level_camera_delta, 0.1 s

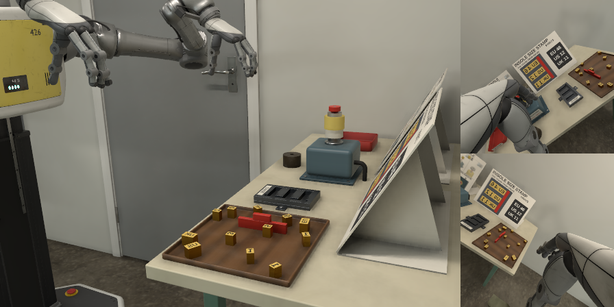R -286 88 850, 0 100 0, 88 0 -47, 104, tips 9 -10 133, 25 112 135, 7 113 135, -11 113 131. L -8 129 1266, 0 100 0, -88 0 47, 104, tips 9 10 133, 25 -112 135, 6 -113 135, -11 -113 131. Base. Camera 435, -1 28 96, 100 4 0

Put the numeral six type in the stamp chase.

R501501499500500500500 L501501499500500500500 B517508500
